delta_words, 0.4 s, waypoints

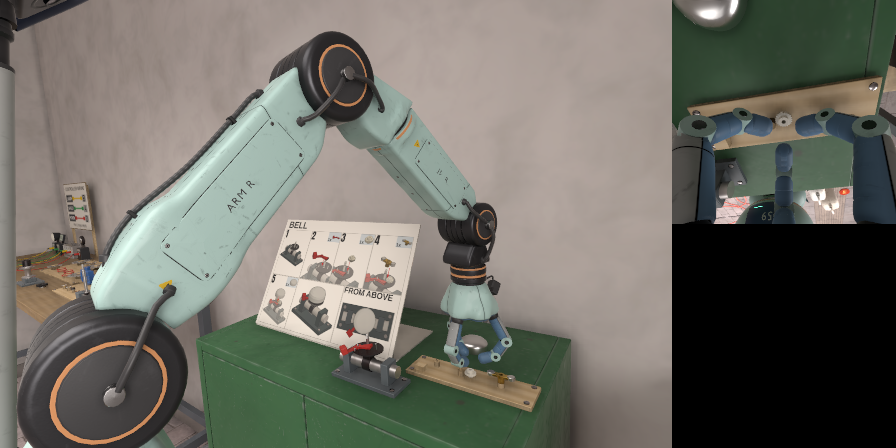R 220 349 649, 0 100 0, 20 0 -98, 26, tips 0 -21 132, 18 10 133, -18 10 133. Base. Camera 387, -1 13 99, 100 7 0

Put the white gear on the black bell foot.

R left 2 down 21 near 1 tipaway 0 close 1t500500501i500500500m500500500 B500500500
